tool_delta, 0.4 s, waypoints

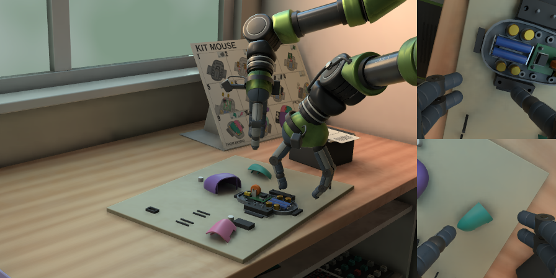R 120 365 1257, 0 100 0, 11 0 99, 71, tips 0 -44 146, 12 43 146, -12 43 147. L 197 411 1071, 0 100 0, -89 0 46, 55, tips 0 37 145, 12 -36 146, -12 -35 146. Base. Camera 457, 1 29 96, 100 -3 0

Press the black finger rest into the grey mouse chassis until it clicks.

R500500501500500500501t500500500i500500500m500500500 L500500510500500500501t500500500i500500501m500500500 B500500500
